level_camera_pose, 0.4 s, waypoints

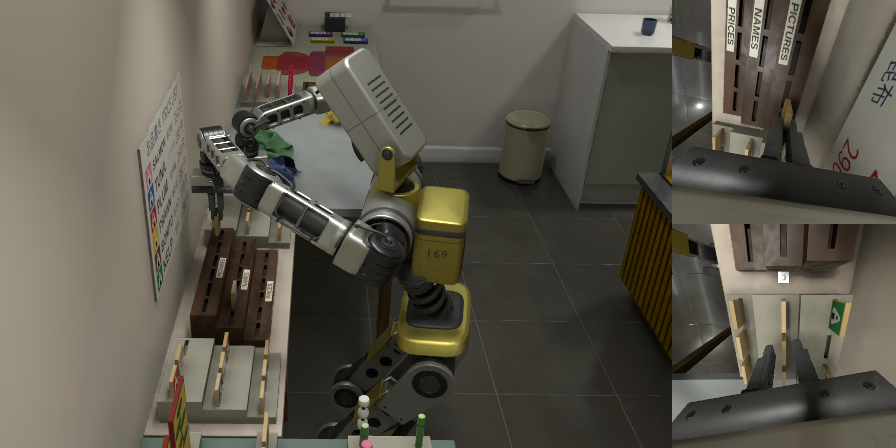R -221 977 1861, 0 100 0, -97 0 -24, 26. L -279 941 1674, 1 100 0, -100 1 -1, 7. Base. Camera 1115, 1 50 87, 100 -3 0
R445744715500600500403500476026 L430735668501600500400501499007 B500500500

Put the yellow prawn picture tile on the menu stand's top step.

R445751724500600500400500498026 L431741678500600500400500498000
